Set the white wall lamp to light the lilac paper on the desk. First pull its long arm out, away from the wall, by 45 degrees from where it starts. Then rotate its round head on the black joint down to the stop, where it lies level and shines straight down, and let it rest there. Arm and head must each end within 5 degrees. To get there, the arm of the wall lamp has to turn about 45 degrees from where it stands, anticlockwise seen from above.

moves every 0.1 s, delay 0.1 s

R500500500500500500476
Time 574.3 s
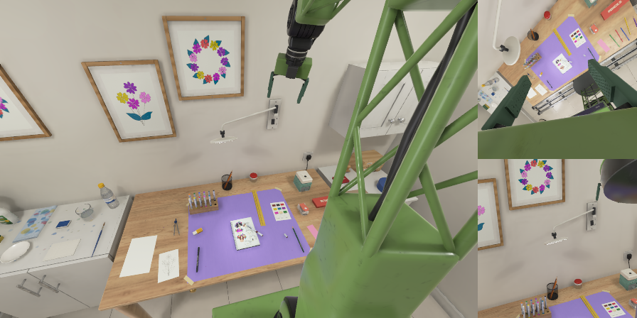C538 R544564423494597525597511477104e544472295

R498502504501502500500
R494506510503504501500
R488511517505507502500
R484514523506510503500
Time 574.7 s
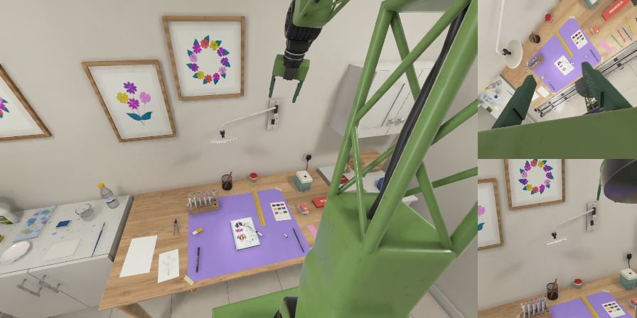C538 R543565425495596528596513473080e544472296

R480517528508512504500
R478520532509513505500
R477520533509513505500
R478521534509513506500
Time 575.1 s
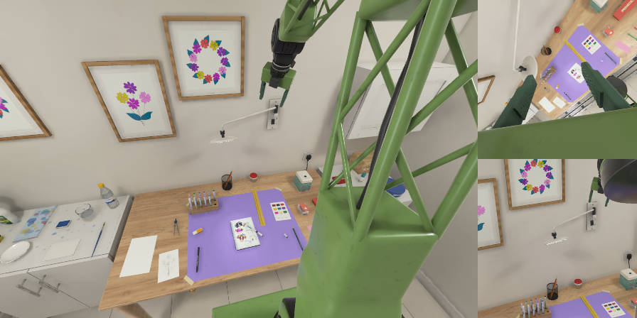C538 R533574440495591541587524457080e541474306

R477522535509513506500
R477523535509513507500
R476523536509513508500
R477524537508513508500
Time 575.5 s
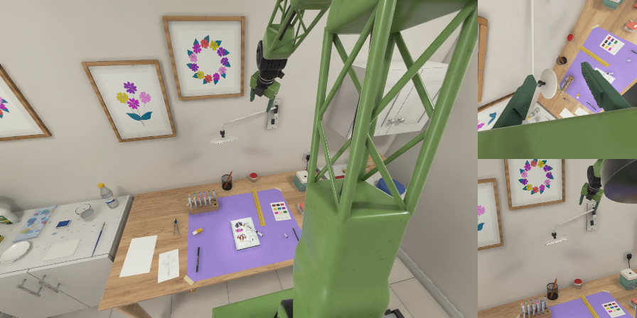C538 R523584454495585552574538445080e537477319

R477525537507512509500
R477526537507512509500
R480525535507511509500
R482524531506509509500
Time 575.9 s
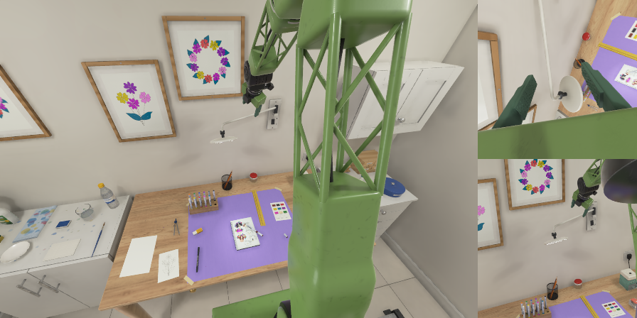C538 R515593468495580560560550438080e533482331

R488520525505507508500
R493516519503506506500
R496510511502504504500
R498504505
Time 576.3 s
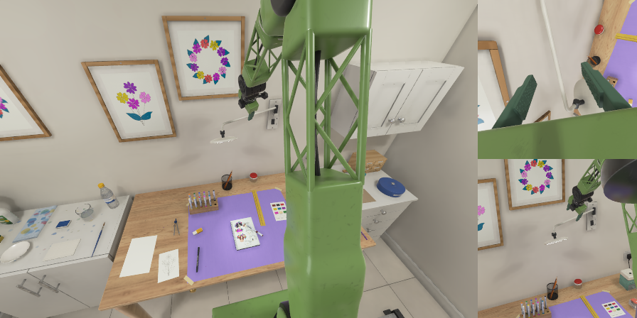C538 R510602478493575565547560435080e530487343

hold
hold
R500502501500500500490
R500506504
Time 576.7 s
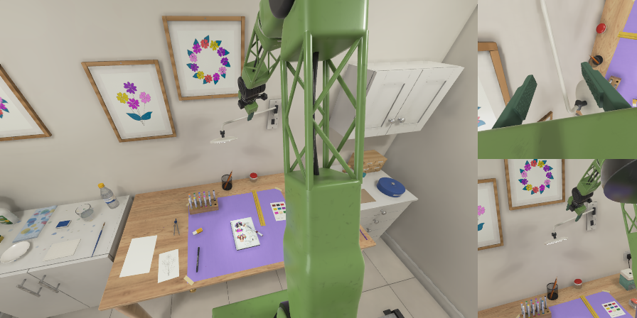C538 R510602479493575566547560436080e530488344

R499511509500500500480
R498517515
R497521518500499500488
R497525521499499501500
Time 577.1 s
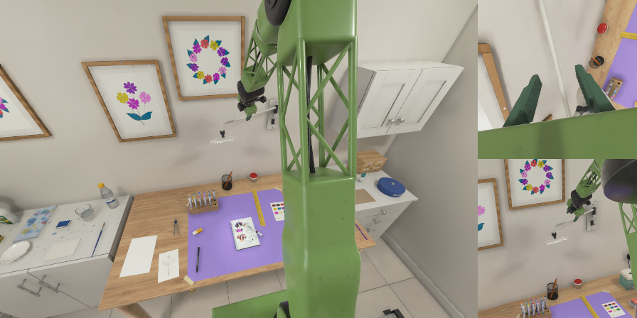C538 R509607483493575566547560436057e529490349

R497526522500500501486
R497524520500500500500
R497518516500499500487
R499512511
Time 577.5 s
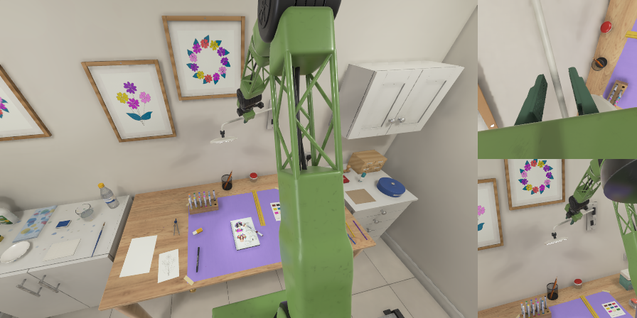C538 R508618492492576565547560435036e528497360

R500509507500500501478
R500504504
R500501502
hold
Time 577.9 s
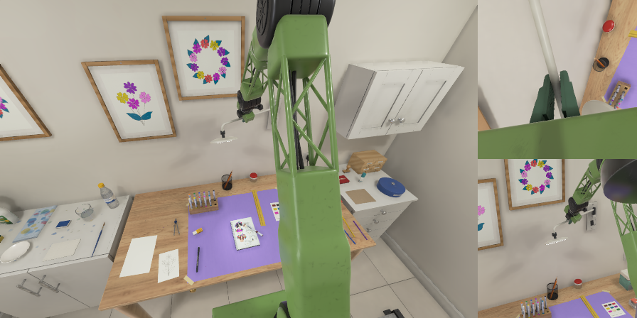C538 R507621495491576565547561436012e527500365

hold
R504501495500498498500
R509501489500496496500
R515501483500494493500
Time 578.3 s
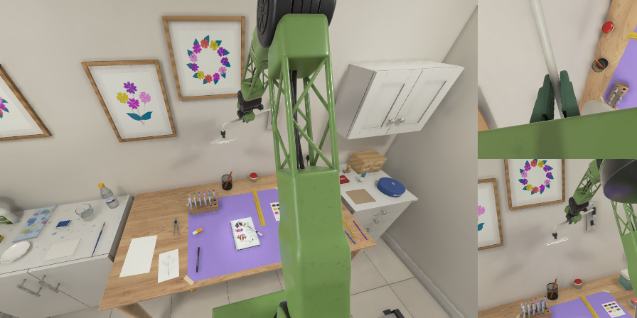C538 R508621493492576565549560437012e527500364

R520501479500492491500
R526501475499490489500
R530501473499488488500
R532501475499488487500
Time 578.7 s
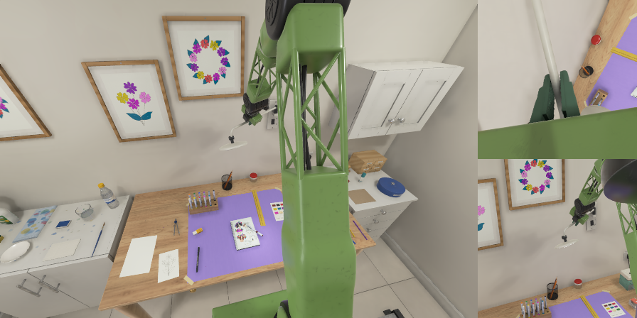C538 R517621484494577563564552444012e531496359

R533501478499488487500
R532501481498488487500
R532501483498488487500
R532501486498487487500
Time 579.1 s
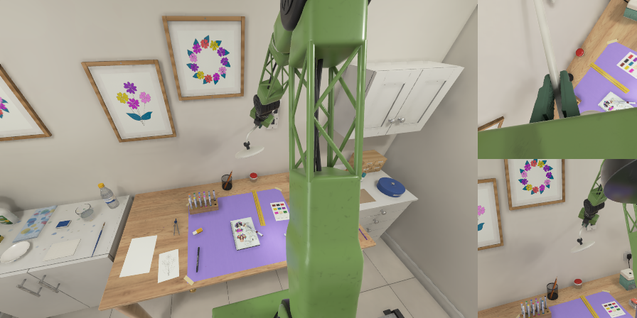C538 R530621475497579562582537456012e537492353

R532501487498488487500
R532500489498488487500
R531500491498488487500
R528500493498489489500
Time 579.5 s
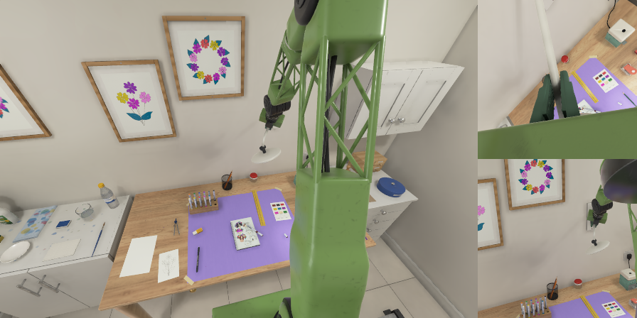C538 R543622470501580560594519472012e542490349

R523500495498492491500
R517500497498494494500
R512500498499496496500
hold
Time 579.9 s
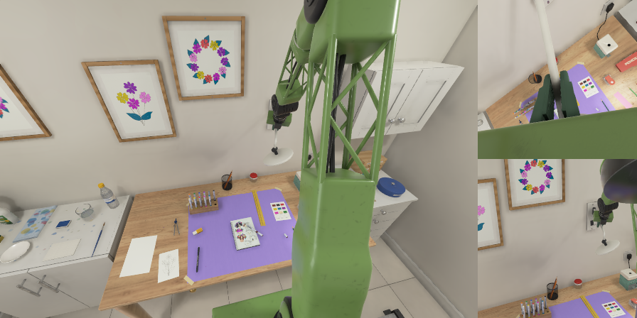C538 R551622468504581558598507484012e546489348

R503499500499500499500
hold
hold
R501499500500501500523
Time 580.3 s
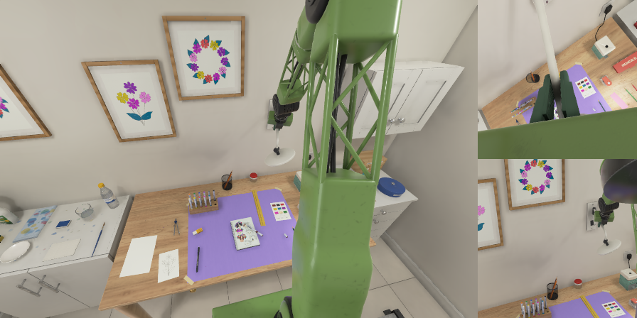C538 R552622467504581558599505485012e546489348

R501497499
R501493496
R500489492501500500500
R500483483
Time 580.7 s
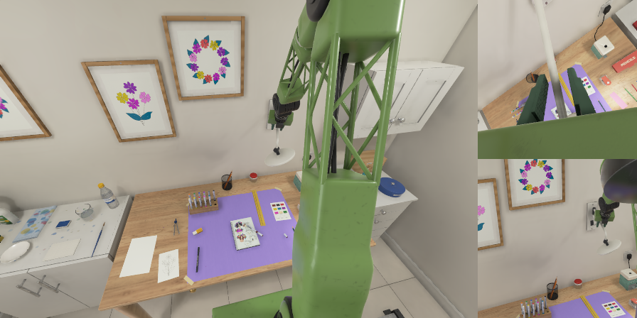C538 R552620466505581558599505484035e546489347

R502477474501500499500
R505475463
R507478456501500500465
R510487451501500500500
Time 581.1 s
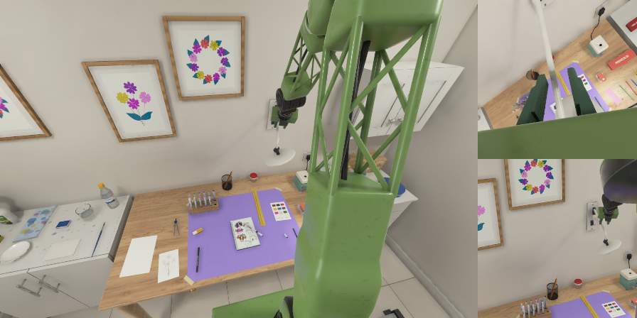C538 R554611454505580559599505485035e546482333

R512496449501501500500
R512507453
R511515457500500500500
R507524466
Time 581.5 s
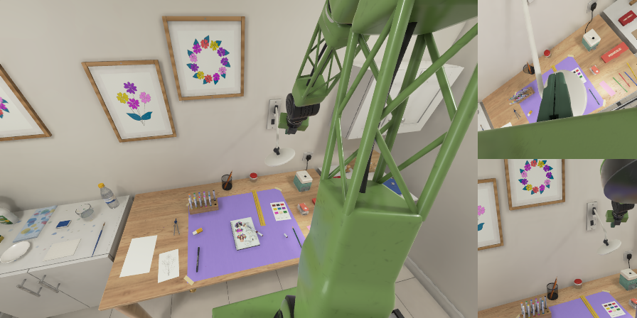C538 R558610433506579561599505484000e547476316

R504530475499499501500
R501531486499499502500
R499525494
R498514498500499501500
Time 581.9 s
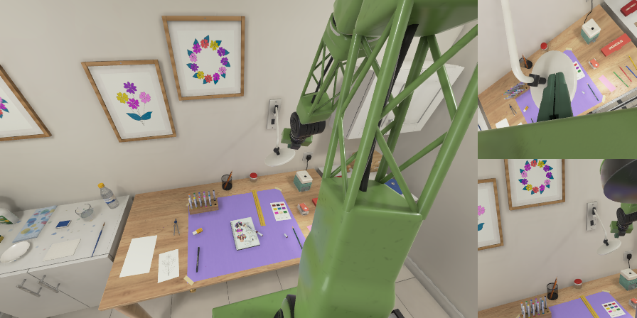C538 R560622423503579561599507485000e549477317

hold
hold
hold
hold
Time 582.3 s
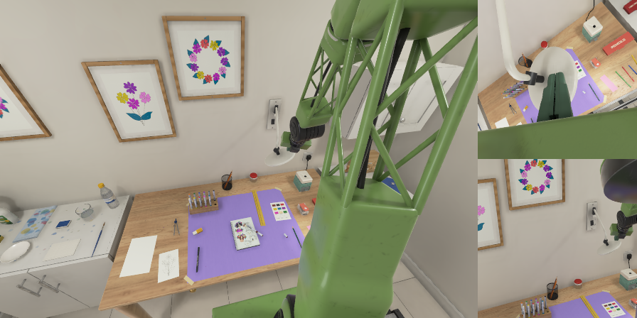C538 R560624423503579561599507486000e550478321

R500502500
R500504500
R500506501
R500506501
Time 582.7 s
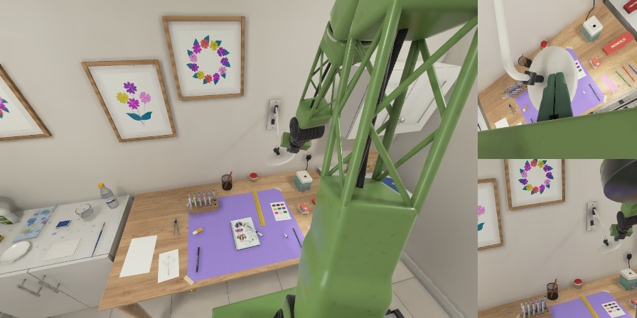C538 R560625423503579561599508486000e550478322

R500506500
R500506500
R499506500
R499506500500499501500
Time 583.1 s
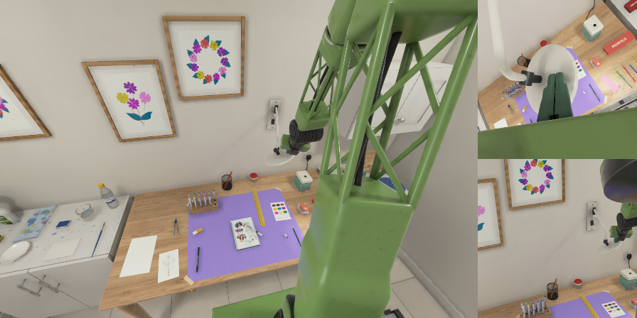C538 R559628423503579561599507486000e550479325

R499507500
R499507500
R499507500
R499507500499500501500
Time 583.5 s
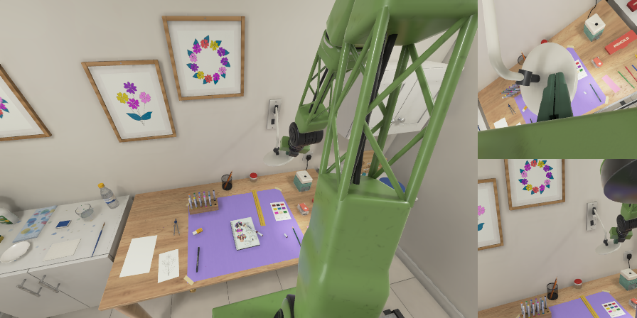C538 R559630424501579561599508487000e551480327

R499508500
R499507500
R499508501
R499507501500499500500
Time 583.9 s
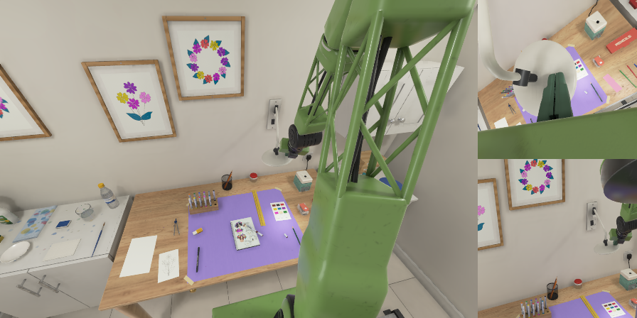C538 R559632424501580561599509487000e551481329

R499508501
R499507500500500501500
R498507501
R499507500
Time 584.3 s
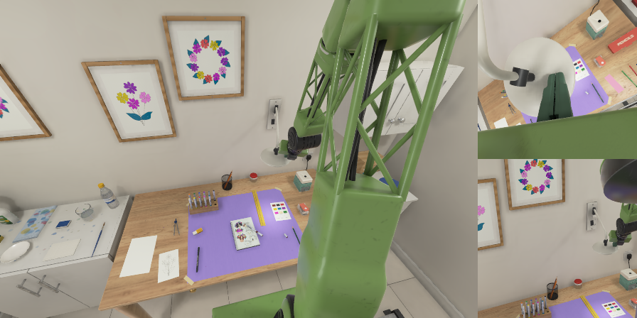C538 R558635424500579561599510487000e551482332

R499508500499499500500
R499508500
R499508500
R499509501
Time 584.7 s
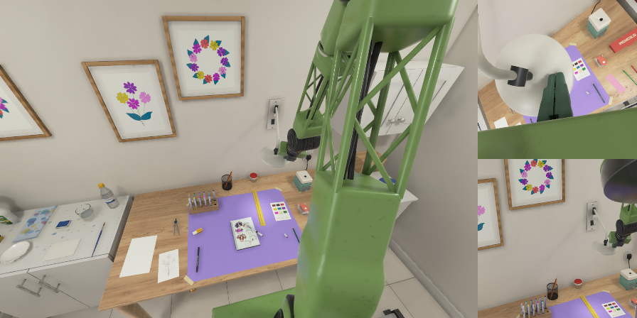C538 R557636424499579561599510488000e551483334

R500500501500500500500
R500500501
hold
hold
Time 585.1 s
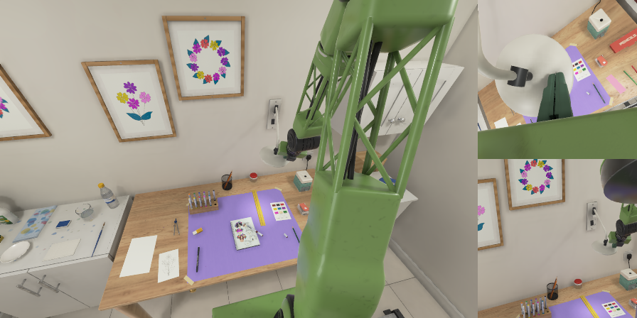C538 R557636425499579561599510488000e551483334

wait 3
R499503501
R499505501
R499507501499500501500
R500510501
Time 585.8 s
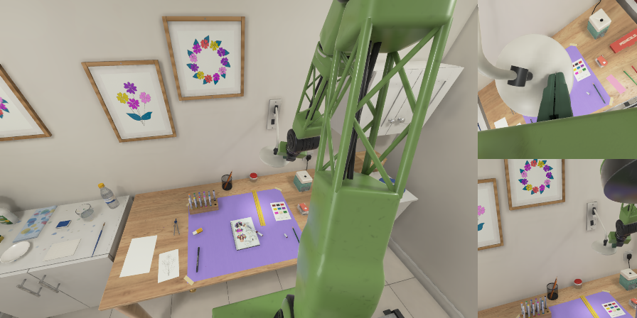C538 R557637425499579561599511488000e551483335

R500511500499499500500
R500500501500500500500
R500500501499500500500
R500501501
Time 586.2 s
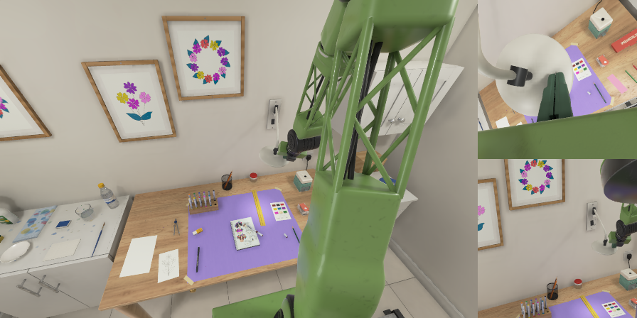C538 R557636425498579561599512489000e552483334

hold
hold
hold
R501494499500500499500
R501486496500501498500
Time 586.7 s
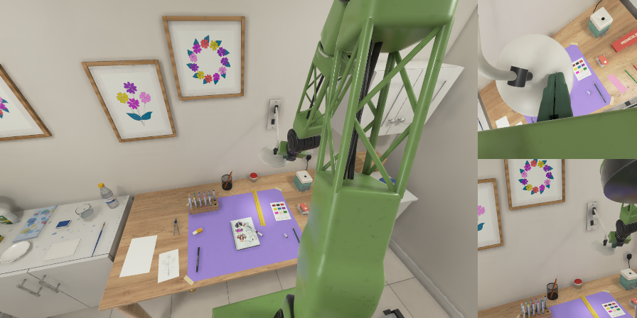C538 R557636424498580561599511489000e551483333

R500478492
R499472489500501498540
R500470486500501498500
R499469483500502498540
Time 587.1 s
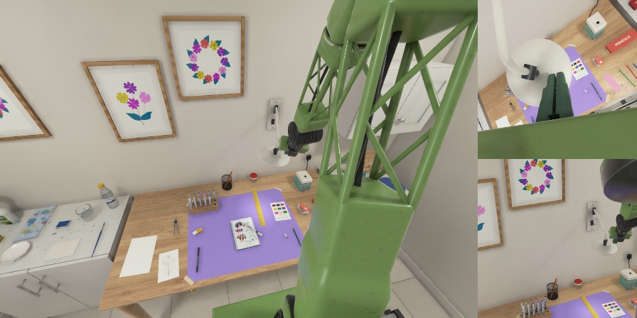C538 R557626421501579561599508487006e550479324

R499473482500502499540
R499479484500501499540
R500486487499500499540
R499491491
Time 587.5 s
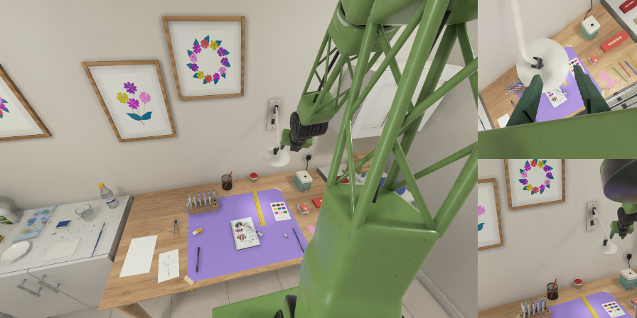C538 R557616414504579561599507485061e547474307

R499495496
hold
hold
hold
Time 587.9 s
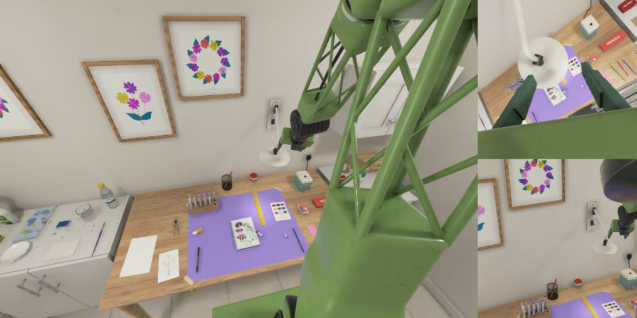C538 R557614412504580560599506485080e547473302

hold
hold
hold
hold
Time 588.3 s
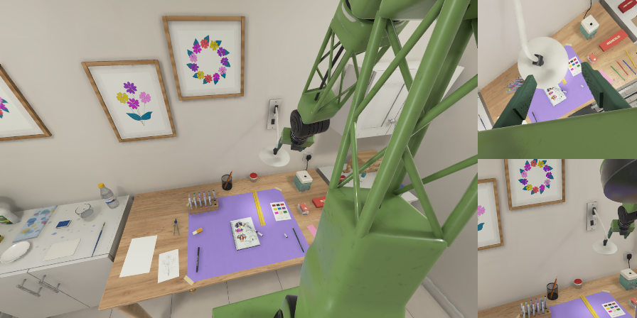C538 R557614412504580560599506485080e547473302

hold
hold
hold
hold
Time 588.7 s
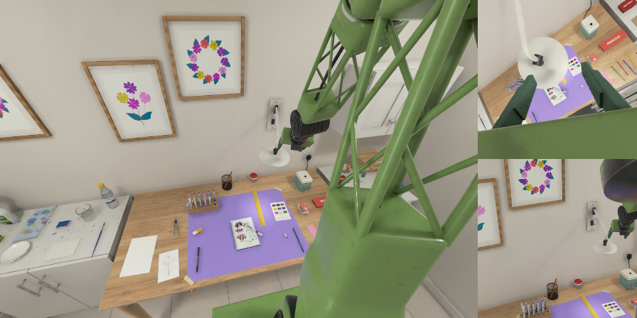C538 R557614412504580560599506485080e547473302

done
